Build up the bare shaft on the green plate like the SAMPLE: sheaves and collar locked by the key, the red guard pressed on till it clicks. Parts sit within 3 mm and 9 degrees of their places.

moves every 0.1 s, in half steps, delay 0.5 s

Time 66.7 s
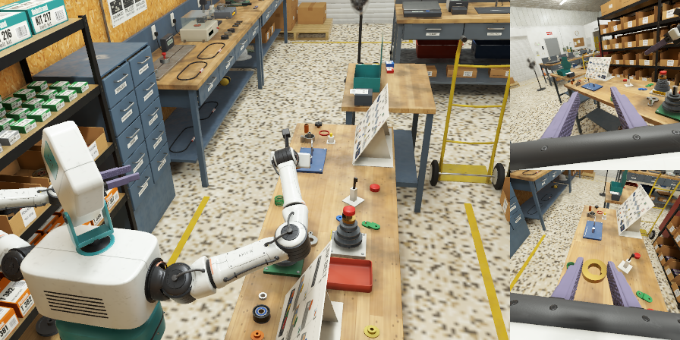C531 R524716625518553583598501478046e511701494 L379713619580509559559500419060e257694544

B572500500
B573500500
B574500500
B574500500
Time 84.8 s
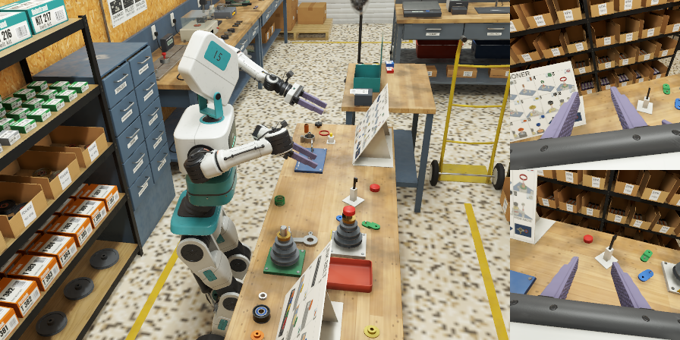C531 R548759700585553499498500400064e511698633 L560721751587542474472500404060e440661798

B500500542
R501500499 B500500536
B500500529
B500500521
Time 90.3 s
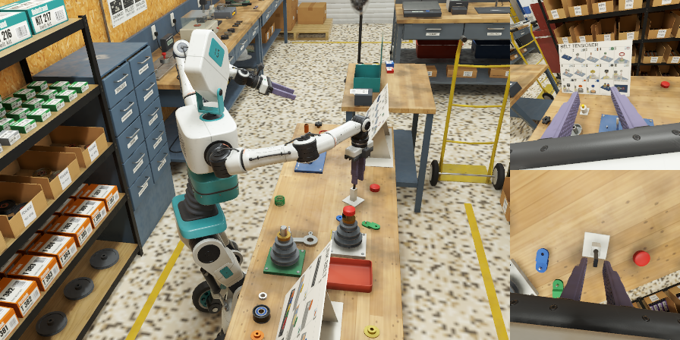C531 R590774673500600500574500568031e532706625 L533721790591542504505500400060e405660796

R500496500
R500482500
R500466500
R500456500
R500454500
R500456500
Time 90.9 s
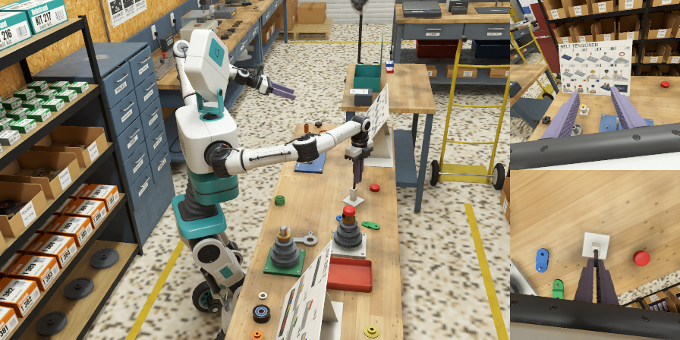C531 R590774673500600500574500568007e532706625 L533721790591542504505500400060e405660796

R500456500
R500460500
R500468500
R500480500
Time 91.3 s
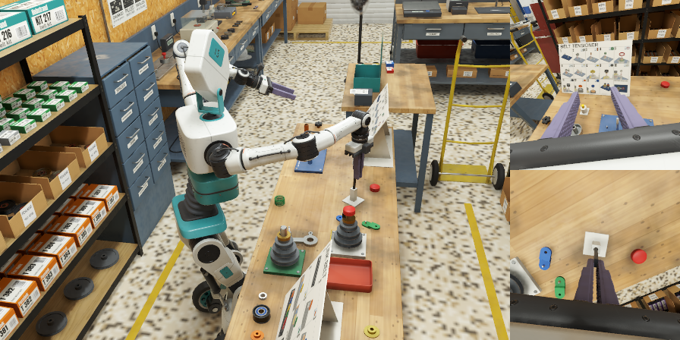C531 R590767673500600501574499568007e531702626 L533721790591542504505500400060e405660796

hold
hold
hold
R491492508499512501500
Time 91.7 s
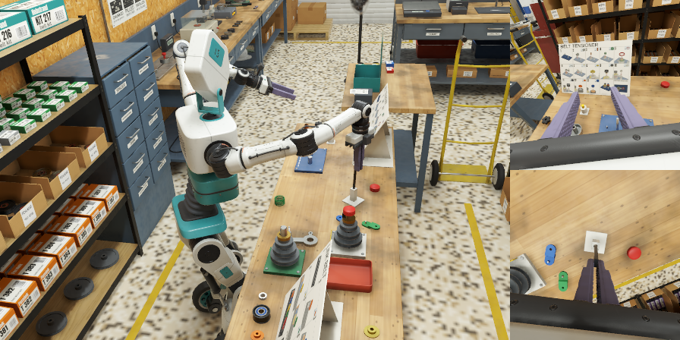C531 R590759673500600500574500568007e531700627 L533721790591542504505500400060e405660796

R480484520497526500500
R471474530499536499500
R465468533500544500500
R461464535500550500500
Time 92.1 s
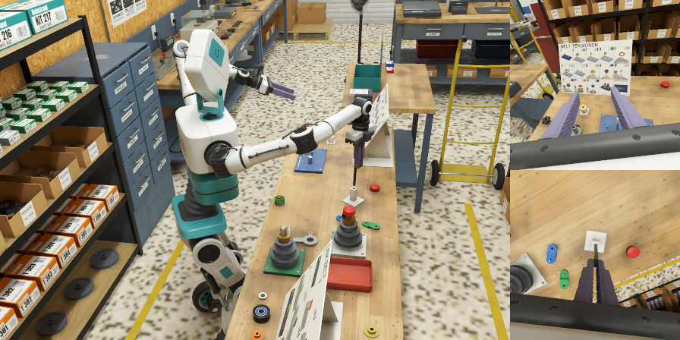C531 R590756673500600500574500568007e530699628 L533721790591542504505500400060e405660796

R461466538500550500500
R462468536500548500500
R465468533499546501500
R473476524499536501500
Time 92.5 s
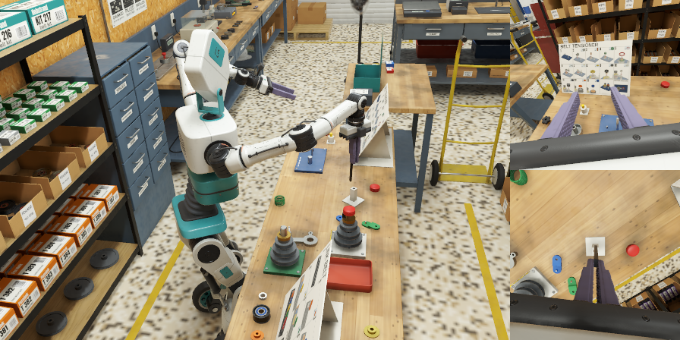C531 R584751679500600499589500546007e529695629 L533721790591542504505500400060e405660796

R483484517500524500500
R491492508500512500500
hold
R500500500
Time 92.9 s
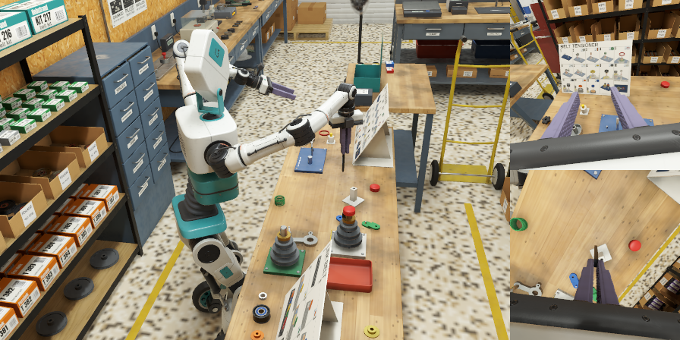C531 R577744686500600499599500515007e528691630 L533721790591542504505500400060e405660796

hold
hold
B500500495
B500500487
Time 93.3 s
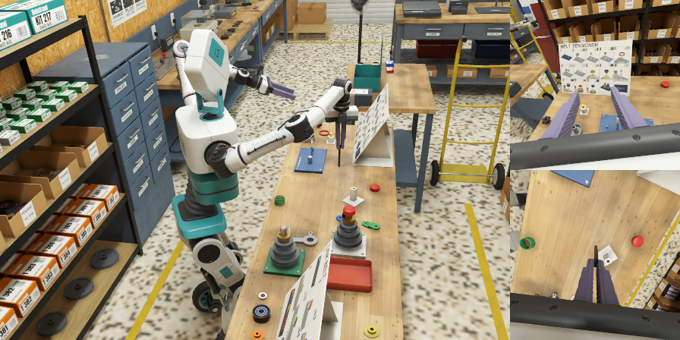C531 R573741689500600498600500499007e527689633 L533721790591542504505500400060e405660796

B500500477
L501500499 B500500468
B500500460
R500500497 L501500499 B500500452
B500500445
B500500438
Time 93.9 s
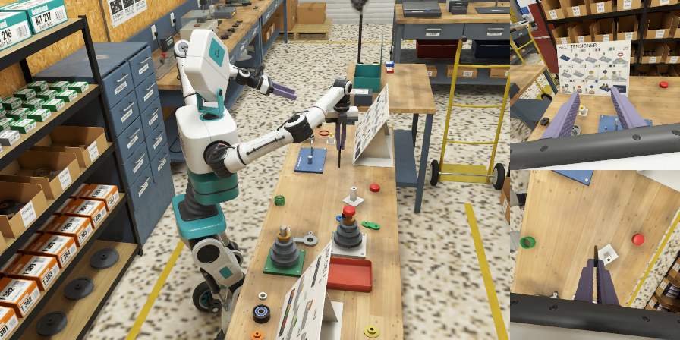C531 R573741686500600498600500498007e526689631 L535721788591542502503500400060e407660797

L500498497 B500500433
B500500428
B500500424
R499498499 L500500500 B500500422
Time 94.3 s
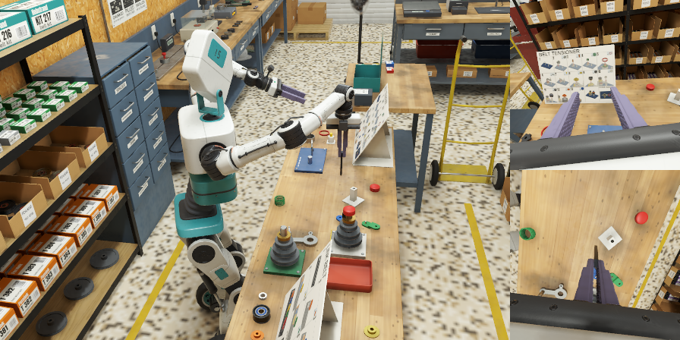C531 R572742669499600498599500486007e518689619 L546721774590542492491500400060e420660798

B500500421
B500500420
R500500500 B500500421
B500500423
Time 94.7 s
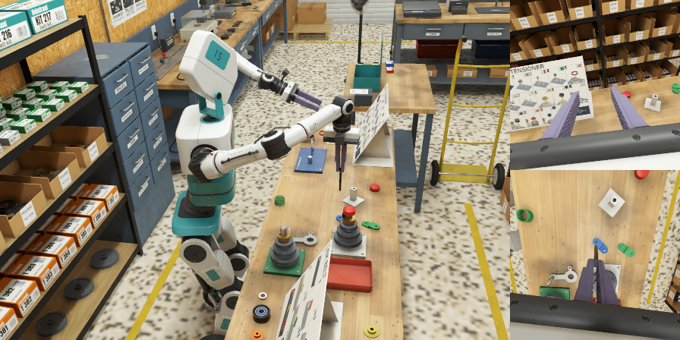C531 R563742635499600498593500463007e497689597 L563721744586542471468500405060e449660796

B500500426
B500500430
B500500435
B500500441
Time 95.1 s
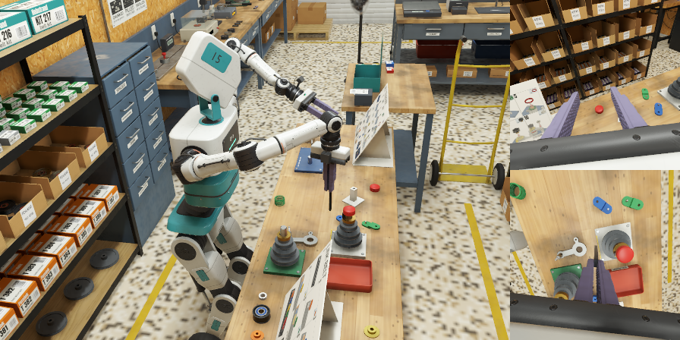C531 R546741603499600499581500442007e473689583 L573721708576542451446500416060e475660787

B500500448
R501500501 B500500456
L500500503 B500500464
B500500472
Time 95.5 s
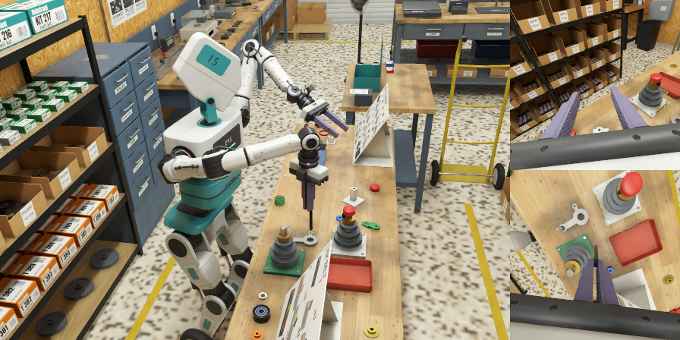C531 R527742581499600499568500427007e454689576 L574721679565542437430500428060e491660777

R501498501 B500500481
B500500491
R503500503 L500500503
hold
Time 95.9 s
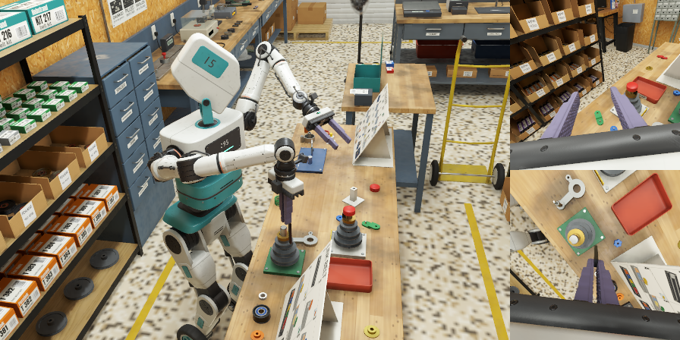C531 R506742565498600499554500416007e433689573 L570721653553542426419500442060e506660764

hold
hold
R500498503500502500500
R501490514500512500500
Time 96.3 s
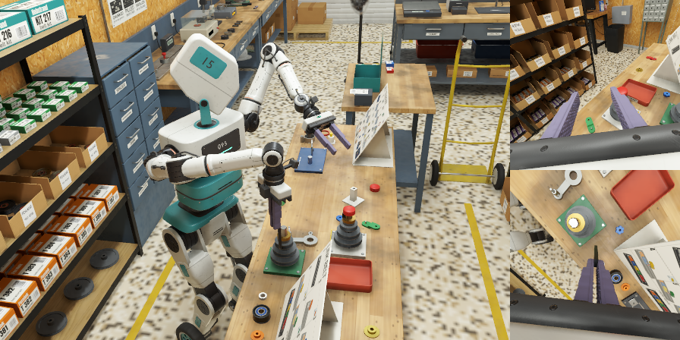C531 R501741561498600499550500413007e429689573 L568721646549542424416500446060e509660761

R500482527500526500500
R501472541500538500500
R502466552500546500500
R500464557499550501500
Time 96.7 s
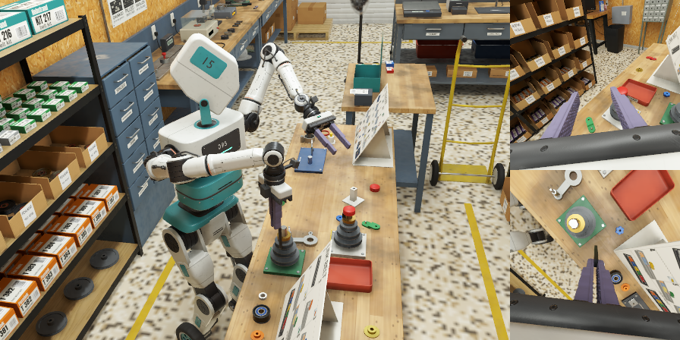C531 R501742562498600499550500413007e429689573 L568721647549542424416500446060e509660761

R500464557500552503500
R500466554501552501500
R501474549500546500500
R501498535500532500500
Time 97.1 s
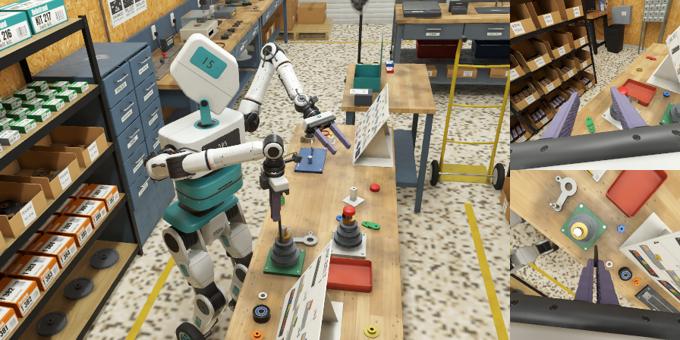C531 R501737569498600500529500404007e429686575 L568721647549542424416500446060e509660761

R500522521500520500500
R500522508
hold
hold
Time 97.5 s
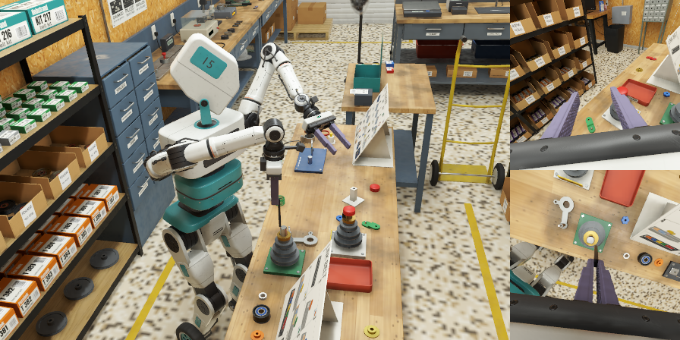C531 R501729581497600500491500400007e430681579 L568721647549542424416500446060e509660761

hold
hold
R499504499
R500506500
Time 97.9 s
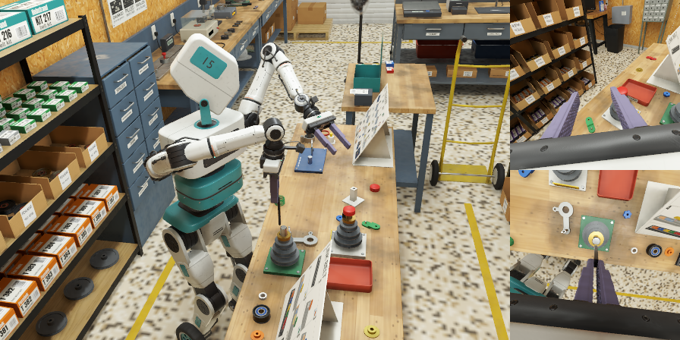C531 R501732585497600500478500402007e430680579 L568721647549542424416500446060e509660761

R500508500
R500510500
R500510500
R500510500
R499510499
R499510499
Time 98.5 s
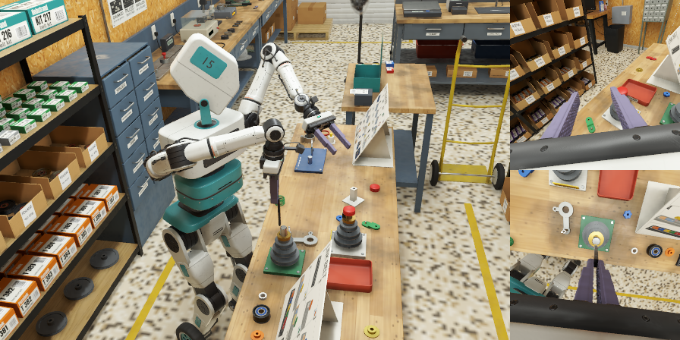C531 R501733585497600500478500402007e430680579 L568721647549542424416500446060e509660761

R500510500
R501510501
R503510500
R501510499
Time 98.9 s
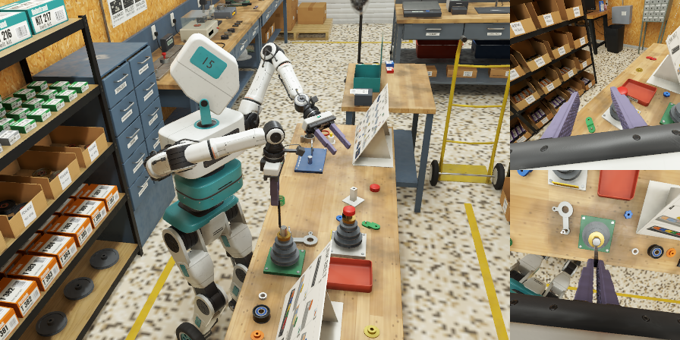C531 R501735585497600500478500402007e430681578 L568721647549542424416500446060e509660761

R500510500501500499500
R500510500
R501510501
R501510501e499496501
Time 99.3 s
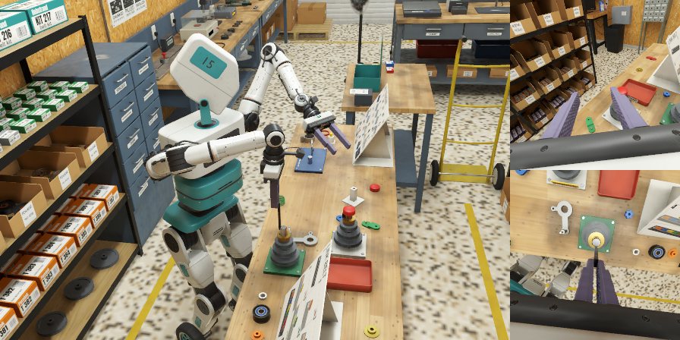C531 R501737585497600500478500402007e430682577 L568721647549542424416500446060e509660761

R501510499
R501508499
R501510499
R500512500
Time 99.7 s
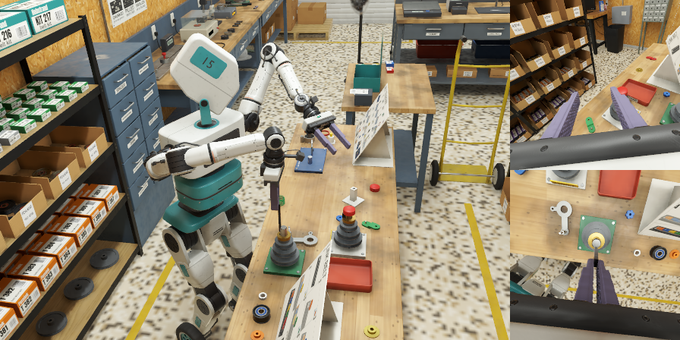C531 R501740585497600501478500402007e429683577 L568721647549542424416500446060e509660761

R500510500
R501508499
hold
hold
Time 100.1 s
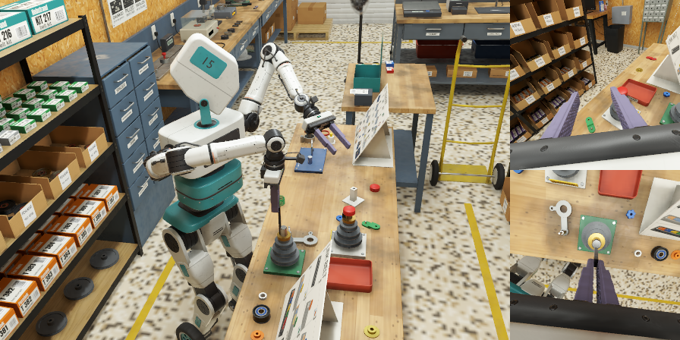C531 R501742585497600501478500402007e429683576 L568721647549542424416500446060e509660761

R501498501
hold
R501508501
R500524500
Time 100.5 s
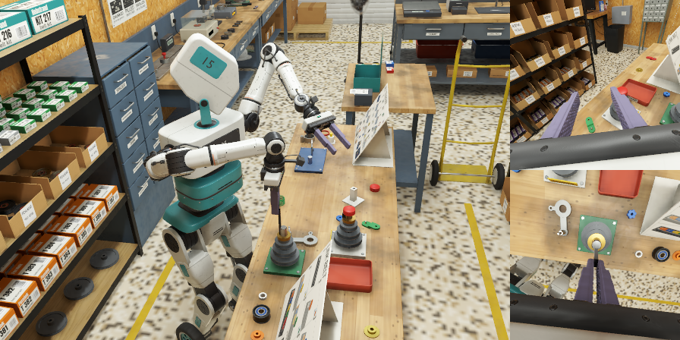C531 R501744585497600501478500402007e429684576 L568721647549542424416500446060e509660761

R501536499
R501540499
R501540501
R500540500
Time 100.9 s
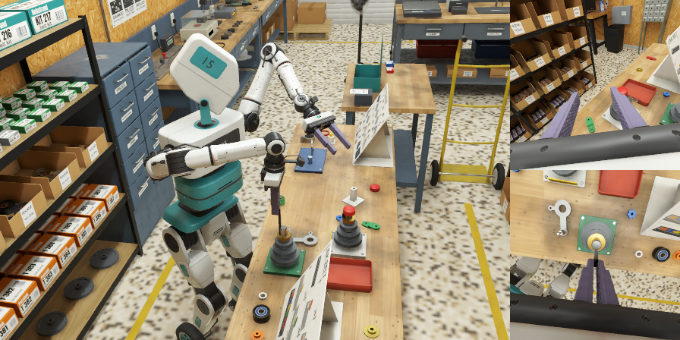C531 R501745585497600501478500402007e429684576 L568721647549542424416500446060e509660761

R500540500
R501540499
R500538500
R500534500
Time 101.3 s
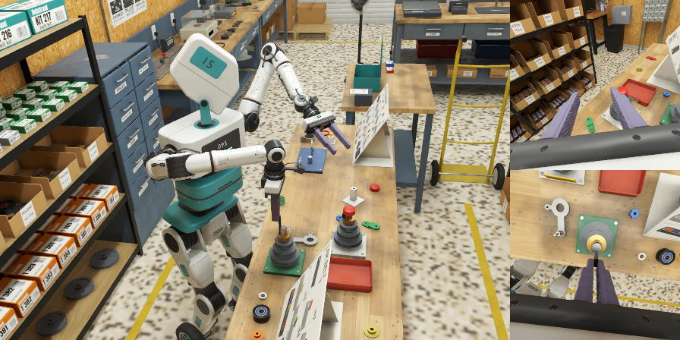C531 R501753585497600501478500402007e429687574 L568721647549542424416500446060e509660761

R500528500
R500520500
R500510500
hold
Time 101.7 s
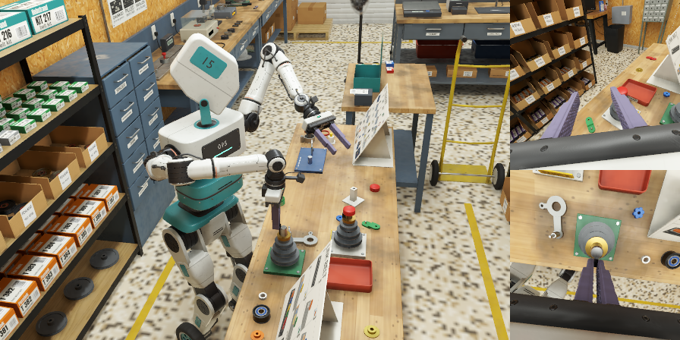C531 R501761585497600501478500402007e429690572 L568721647549542424416500446060e509660761

hold
R500502500500500500518
hold
hold
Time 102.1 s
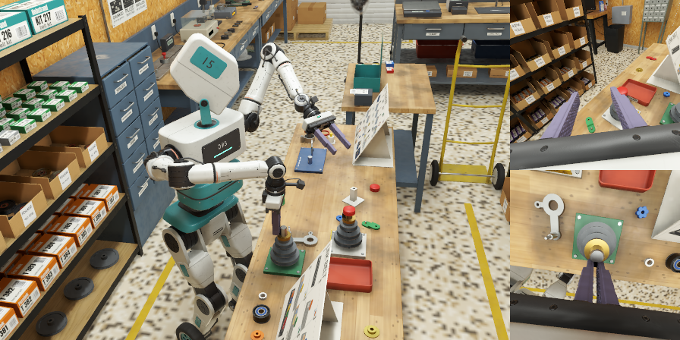C531 R501767585497600501478500402007e429693571 L568721647549542424416500446060e509660761

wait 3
R500494500 L503504503500500500504
R500470500 L515522519501494501500
R503442500 L532546536503488503509
R503426500497498489500 L546568554506484502500
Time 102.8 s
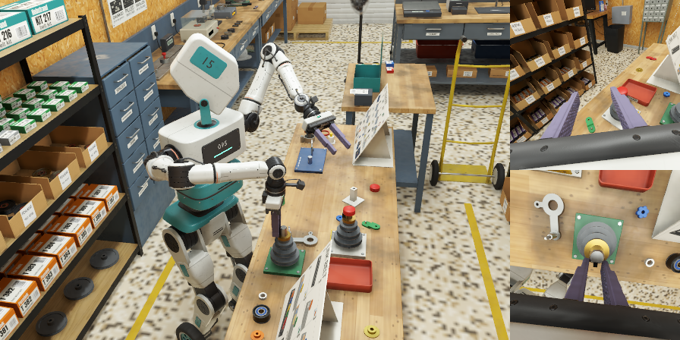C531 R501767585497600501478500402025e429693571 L568721647549542424416500446060e509660761

R504424496494498476500e447462493 L556584566507482504503
R504438490492496464500e424470483 L562590571507480507500
R505452488492494455500 L564592573507478507500
R506458490492494452500 L561594573507476507500
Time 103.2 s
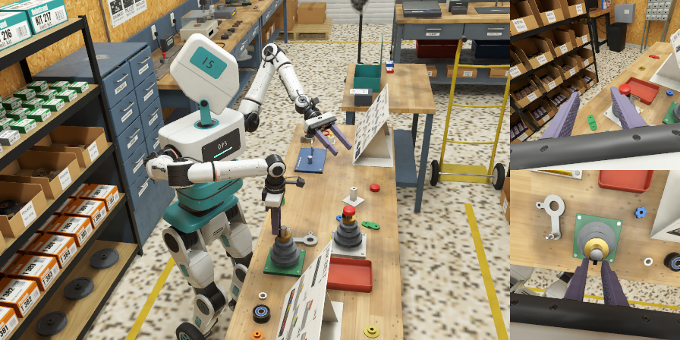C531 R501760585498600501478500402025e429691572 L572726651552543426419500442069e511663763

R506458490492494452500 L562592574506476505500
R505458491493494451500 L562594574506478505500
R505458491493494451500 L562592574506478508500
R502458491493494451500 L560592574506476508500
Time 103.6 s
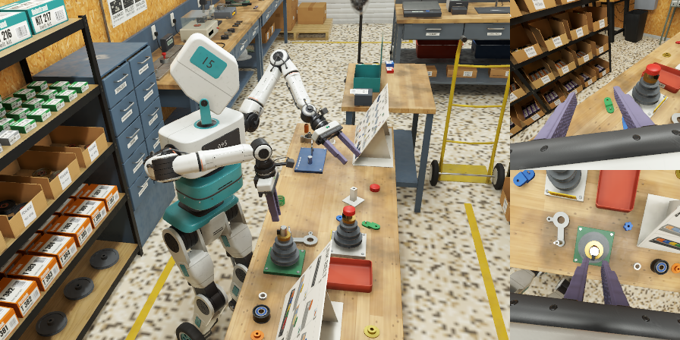C531 R503747583524597495481500402025e414685569 L585746666560549437428500431072e520673768

R502454491494494449500 L559592572506478508500
R504454493496494451500 L560590559505482507500
R502454494496494451500 L558584541504484504500e527580508
R501454493496494451500 L546568517e524580503
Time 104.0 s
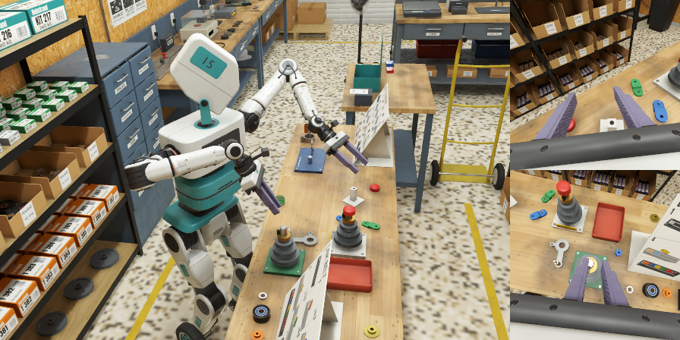C531 R504738581554584492485500401025e398688565 L597764680566554448439500421072e525683771

R498452493496494451500 L533548500501496501500e518564498
R497452492496496453500 L517522493
R495456493498496458500 L505506497
R496466496498496466500 L501498499499500499500
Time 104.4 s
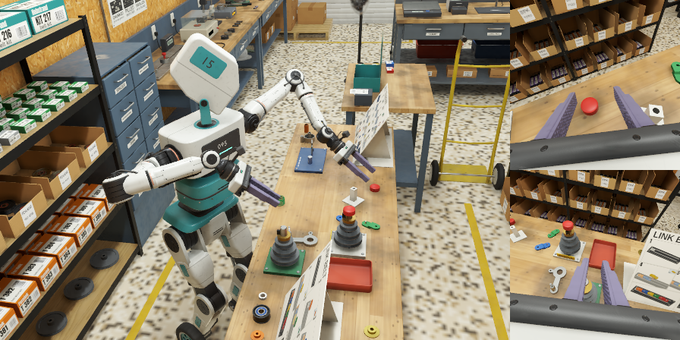C531 R504727579584553492490500401025e376700563 L612786695570560462452500412072e533701773

R497478497499496475500
R501488499
hold
hold
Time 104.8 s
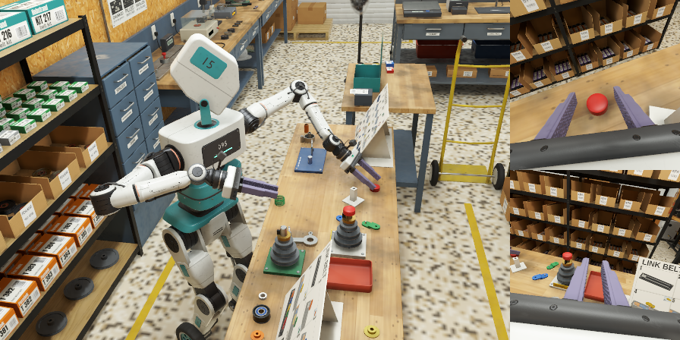C531 R504717578598521494494500400025e365710564 L616793695571560463454500411072e536709773

R499500499
L499502499
L500512497
L500524497
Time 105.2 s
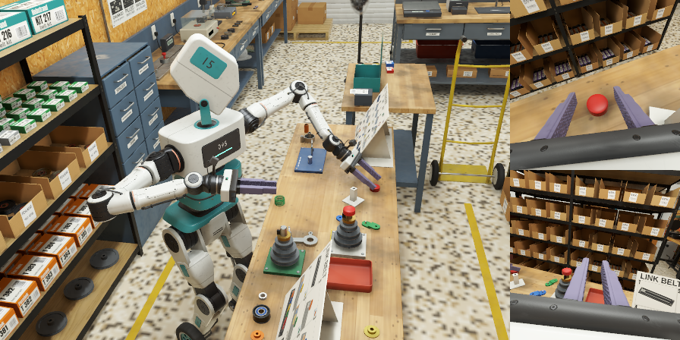C531 R503713578599510496496500400025e363714564 L616793695571560463454500411072e536710773

L500526500
L500518500
L499510499
hold
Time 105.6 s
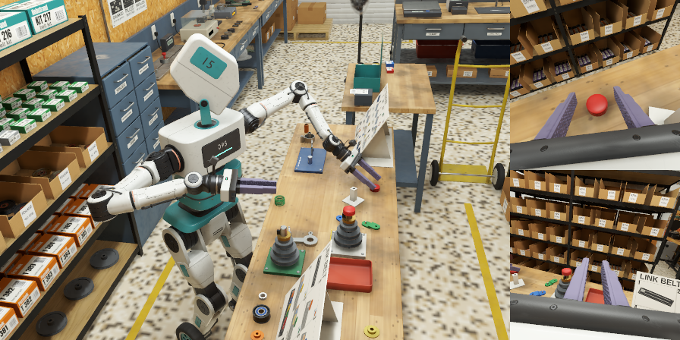C531 R503713578599510496495500400025e363714565 L616794695571560463454500411072e536711773

L500500500
L500500500500500500461
hold
hold
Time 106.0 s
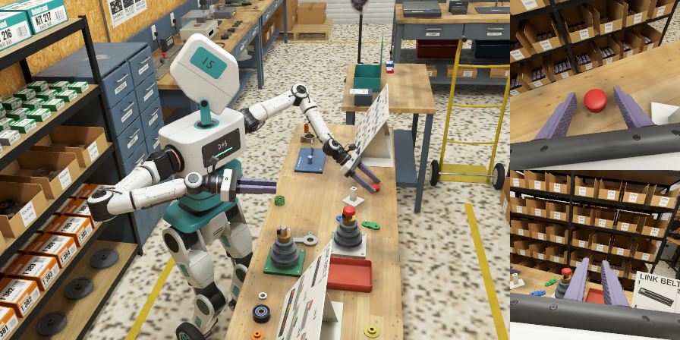C531 R503713577599510495495500400025e363714565 L616798695571560463454500411072e537714772

hold
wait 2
L500496500
L500482500
L500468500
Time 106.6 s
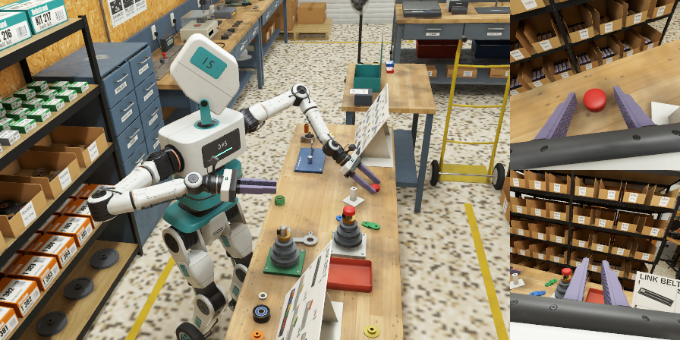C531 R503713577599510495495500400025e363714565 L616798695571560463454500411057e537714772

L500466500
L500472500
L500484500
hold
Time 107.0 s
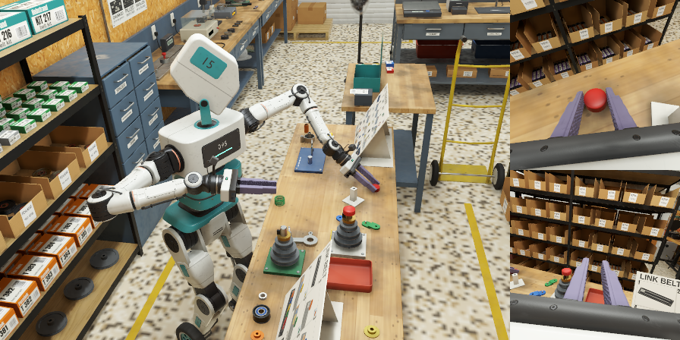C531 R503714577599510495495500400025e363714565 L616797695571560463454500411043e536713773

hold
hold
L487488472500512500500
L472474441500526500500
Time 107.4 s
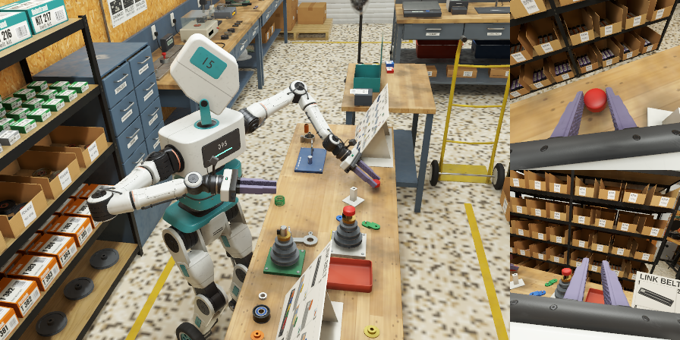C531 R503713577599510496495500400025e363714565 L616791695571560463454500411043e535709773

L458462415500538500500
L447458400500548500500
L439454394500552500500
L434452396501552501500
